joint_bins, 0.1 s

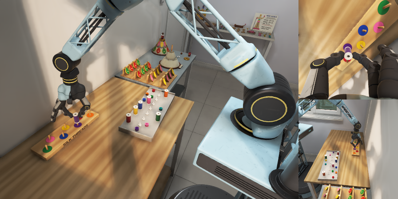R joints -12 48 9 91 -8 40 -21, 765 237 96, 2 3 -100, 70 71 4, 20, tips 0 -23 175, 30 95 176, 0 20 178, -30 95 176. Torso joints 545. Camera 94 637 713, 44 -69 -58, -81 -58 6

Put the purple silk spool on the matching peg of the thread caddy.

128 129 128 128 128 127 128 9 128 128 128 128 128 128 128 128 128 128 128 128 128
